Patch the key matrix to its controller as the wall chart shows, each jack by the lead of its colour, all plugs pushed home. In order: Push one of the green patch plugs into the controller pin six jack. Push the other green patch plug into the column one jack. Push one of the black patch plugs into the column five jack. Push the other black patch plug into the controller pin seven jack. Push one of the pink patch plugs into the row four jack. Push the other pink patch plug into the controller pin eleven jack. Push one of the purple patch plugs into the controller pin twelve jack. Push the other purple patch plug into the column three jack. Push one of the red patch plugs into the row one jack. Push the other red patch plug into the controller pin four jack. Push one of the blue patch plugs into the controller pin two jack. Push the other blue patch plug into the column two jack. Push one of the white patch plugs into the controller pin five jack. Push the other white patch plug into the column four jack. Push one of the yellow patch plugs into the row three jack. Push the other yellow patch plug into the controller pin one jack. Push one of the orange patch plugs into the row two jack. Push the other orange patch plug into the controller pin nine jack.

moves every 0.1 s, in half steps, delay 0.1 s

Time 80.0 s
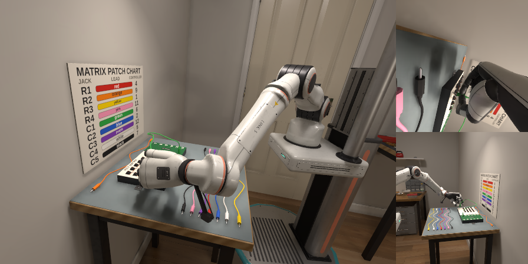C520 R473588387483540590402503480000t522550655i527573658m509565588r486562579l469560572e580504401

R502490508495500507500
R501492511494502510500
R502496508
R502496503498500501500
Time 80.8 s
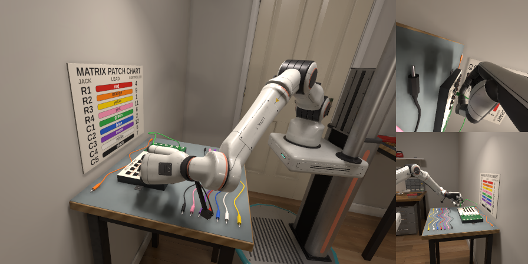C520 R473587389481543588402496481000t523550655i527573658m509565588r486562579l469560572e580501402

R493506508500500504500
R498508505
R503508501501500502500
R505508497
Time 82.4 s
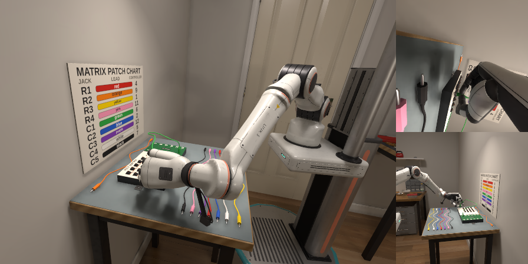C520 R473589387479542589402493480000t522550655i527573658m509565588r486562579l469560572e580505401

R503512501
R503512501
hold
R501508502
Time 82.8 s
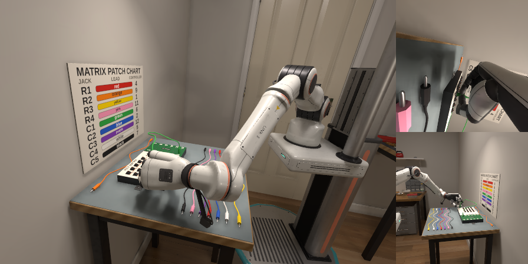C520 R473590387479541589402493480000t521550655i527573658m509565588r486562579l469560572e580505400

hold
hold
R501502502
R500496500
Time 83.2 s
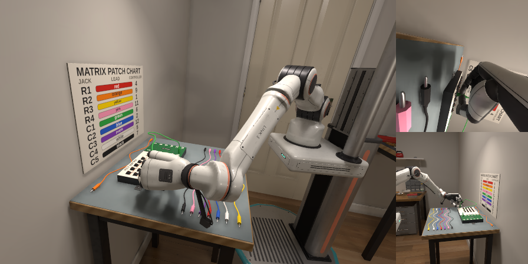C520 R473590387479542589402493480000t521550655i527573658m509565588r486562579l469560572e580505400

hold
R500496500
hold
hold
R496496500
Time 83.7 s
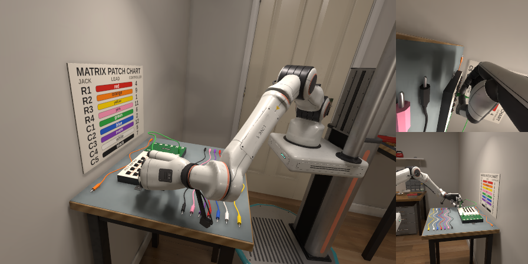C520 R473589387480541589402493480000t521550655i527572658m509565588r486562579l469560572e580505400

R492496498
R492496498
hold
hold
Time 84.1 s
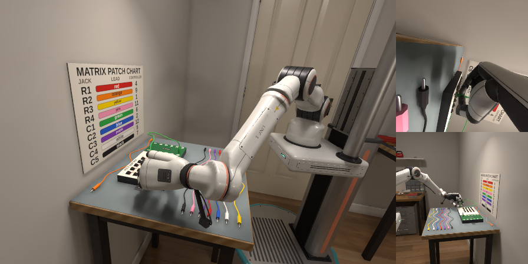C520 R472589386480541589402494480000t521548656i527572658m509565588r486562579l469560572e580506400

R501496502
R504496503
R506496503
R508496502
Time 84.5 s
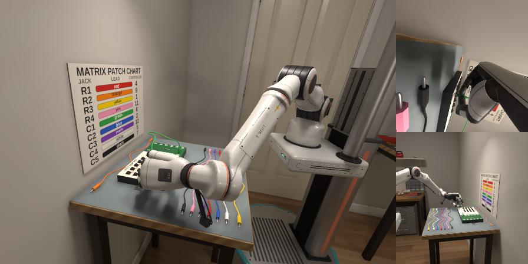C520 R473589387479542589402494480000t521549656i527572658m509565588r486562579l469560572e580505401

R508496502
Rt507527485i506476481
hold
R504498500498500501500
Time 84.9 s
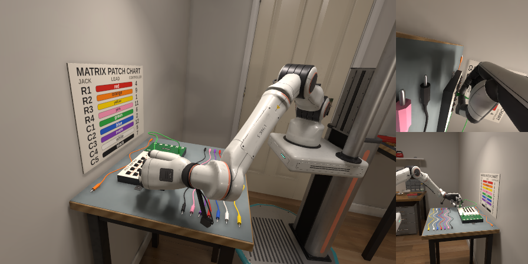C520 R473589387479542589402493481000t523549656i527572658m509565588r486562579l469560572e581504400

hold
R503498501
hold
hold
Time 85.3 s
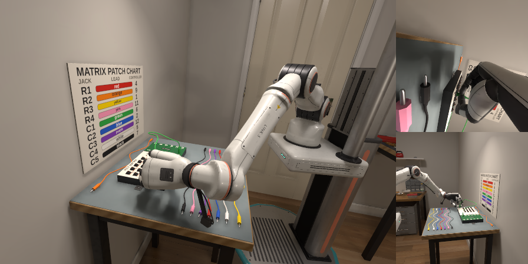C520 R473589387479542588402492481000t523550656i527572658m509565588r486562579l469560572e581504401

hold
hold
R502500499
R502504499
R502510499501500497500
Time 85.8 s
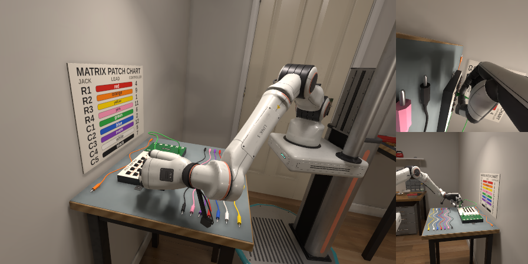C520 R473589387479542588402492481000t522549656i527572658m509565588r486562579l469560572e581505400

R503516501
R504522503
R506524503
R507526505t506526485i506475480
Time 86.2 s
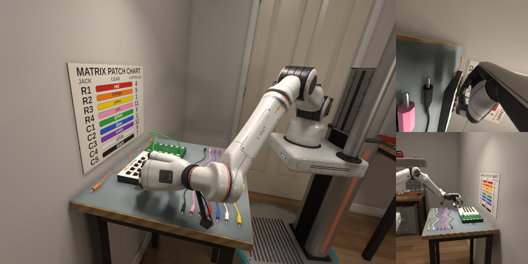C520 R473590386479541589402493480000t521550655i526573658m509565589r486562579l469560572e580506400

R506528506501500497500
R506522506
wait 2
R505514504t504513494i503486491
R502508503498502501500t501500500i500499500
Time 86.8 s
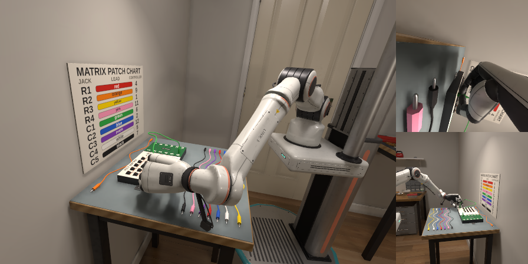C520 R473592386479541589402494480000t521550655i526573658m509565589r486562579l469560572e580507400

R502504503t500499500i500501500
R502500503t500498500i499502501
R501492506499500498500t500498500i499502501
R501486506495500496500t500497500i499503501
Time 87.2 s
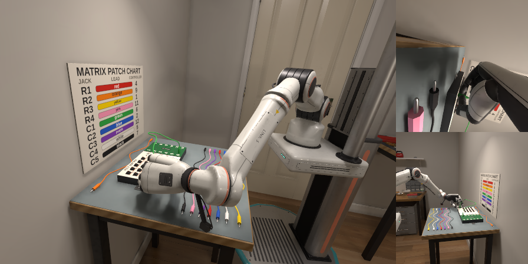C520 R473591386480542588402494481001t520548655i526575659m509565589r486562579l469560572e580507400

R503478505492498493500t502493501i499511499m500498506r500497504l501498504
R504474507491498491500t503494500i499513497m500500506r500498504l500498504
R503474505492500490500t503498500i499507498m500499506r500497509l501497508
R502478503493500492500t502503499i500501499m500497507r500499504l500499505
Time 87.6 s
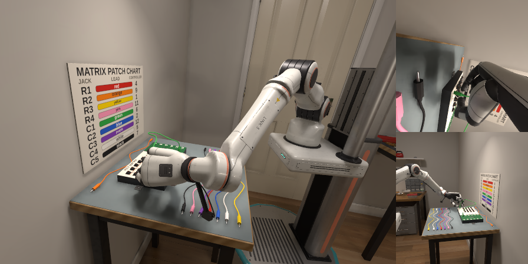C520 R474587387483549586402499480011t523542655i525587657m509563595r486559587l469556579e581499403

Rt501505500i500498500m500497507r500499503l501499503
Rt500505500m500498506r500500503l501500502
Rt500504500m500500503l501500502
R502496503m500501503r500500503l500500502
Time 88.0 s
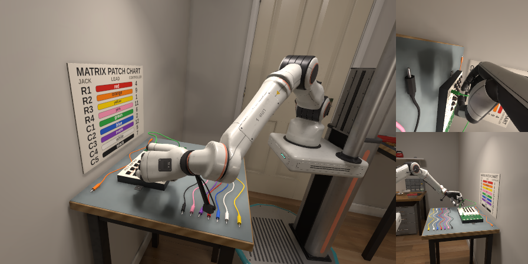C520 R474586387483550585402500480003t524548655i525586657m509560602r486558590l470556582e581498404

Rr500500503l500500503
Ri501496500m500501503r500499503l501499503
Rt501504500i501494500
Ri501494499
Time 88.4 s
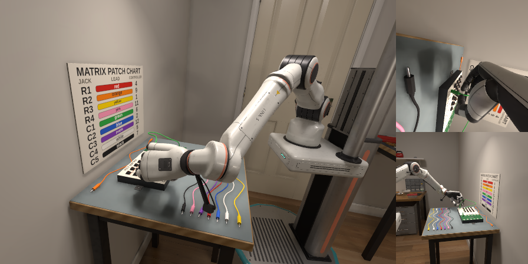C520 R474586387483550585402500480001t524550655i526582657m509561605r486558593l470555585e581497404

Rt500504500i500494499
Rt500504500i501494500
hold
Rt500502498i500497498
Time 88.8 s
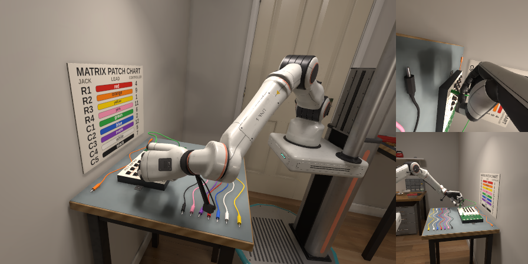C520 R474586387483550585402500480000t524554655i527576657m509561605r486557593l470555585e581497404

R501498502t500504498i500496498m500501498r500500498l500501498
Rt500505498m500501497l500501497
R501502502m500500497r500500497
R501506502i501497498
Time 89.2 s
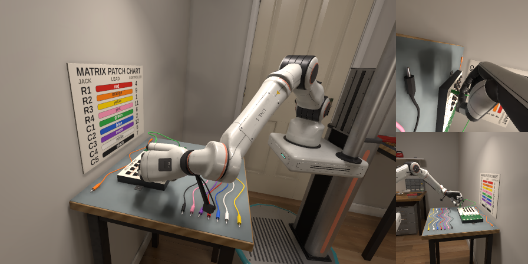C520 R474586387483550585402500480000t524554655i526575657m509562603r486557591l470556582e581498404

R504510503499502498500m500500498
R505516504501502497500t501505498i501496498l500500499
R506522506r499500499
R506528506501500497500
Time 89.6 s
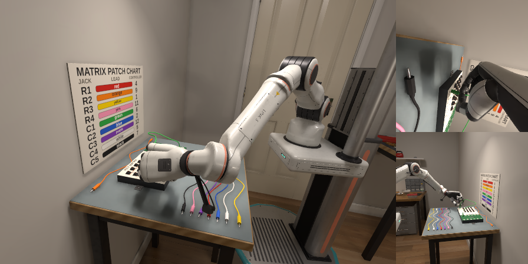C520 R474586387483549585402500481000t523554654i526576657m509562601r486557590l469556581e581499403

R507532508t502506497i501494497m500500499r500501498l501500499
R507530508503500496500
hold
Rt505504500i501495498
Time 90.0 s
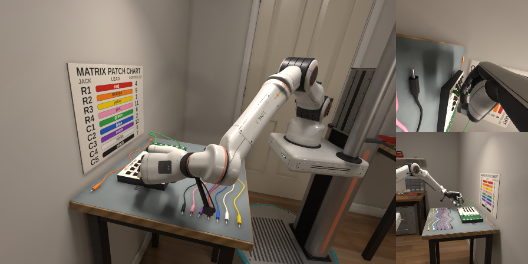C520 R474588387483549586402500481000t519555653i526577657m510562600r486558588l470556580e581499403

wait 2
Rt506502502i500498501m499500501r500500501l500500501
R506518510t505490513i498511511m499500503r500500503l500500502
R506508510t498476520i496527518r500499504l500500503
R505492509t498470519i496532517m500500503r499500503
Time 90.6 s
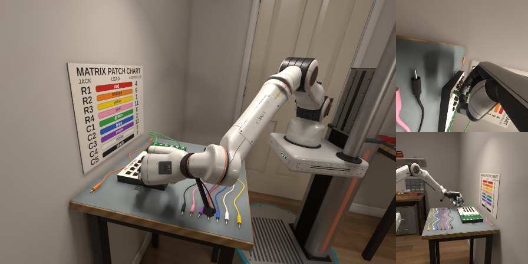C520 R475589388484549586402502481018t520538670i523592672m509562603r486557592l470556583e581500403

R502460492497500499500t500478510i497522508m500500503r500500503l500500502
R505452481493500499500i499514503r500500502
R510448465485500497500i500505501l501499501
R513446449475500496500t501497500
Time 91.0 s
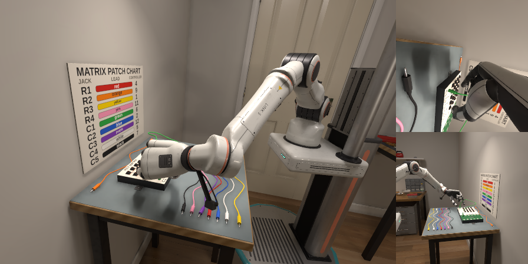C520 R475581383484554583402502480044t521522676i521613678m509562605r486557594l470556584e583494404

R514442439465502494500
R514438435458502491500i500499500
R515430441457502492500
R516420455456504495500
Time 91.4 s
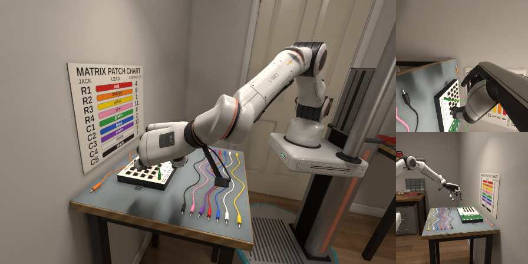C520 R478569368488576564402501481046t522520676i522613678m509562605r486557594l470555585e587485407

R518408474458508498500
R519402494463510503500
R523412503461514504500
R527438508458516503500
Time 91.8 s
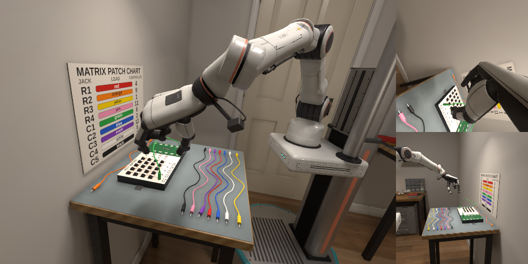C520 R483549363491593535401494490046t522520676i522613678m509562605r486557594l470555585e595470417

R526484510459518500500
R526530510461518499500
R525570509467516498500
R522590506473514497500
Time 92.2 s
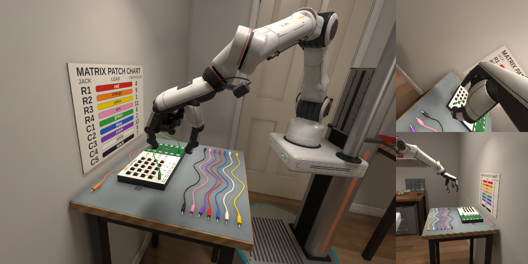C520 R489559363494599509400493504046t522520676i522613678m509562605r486557594l470555585e600462425

R517602506478512494500
R515604506483510494500
R514602504488508495500
R512598505491508496500
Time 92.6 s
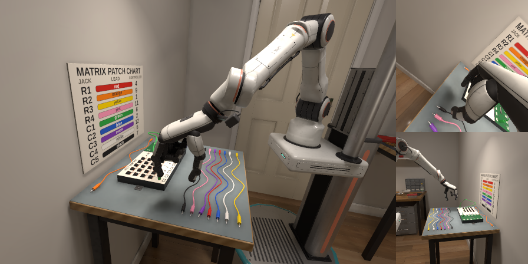C520 R492582363499600498401499512046t522520676i522613678m509562605r486557594l470555585e596465423

R509588504492506498500
R506572503
R505546504
R502524503
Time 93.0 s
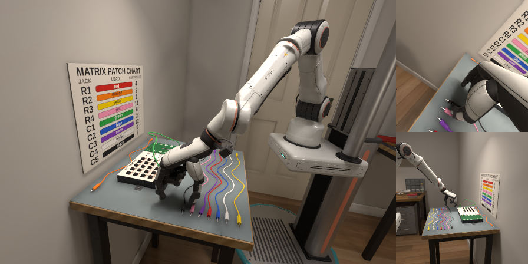C520 R493595363499600495401500514046t521520676i522613678m509562605r486557594l470555585e591471420

R501512502
hold
Rt501501501
hold
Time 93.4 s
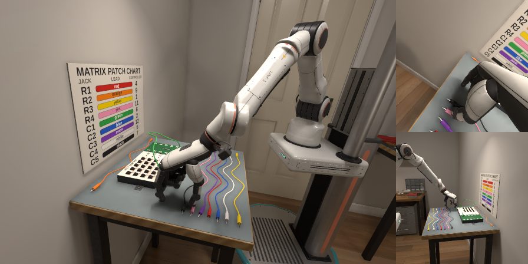C520 R492595363501600494401501514046t520519676i522613678m509562605r486557594l470555585e591471420

hold
R497510504502502503500t502501501
R492510502
R488514500
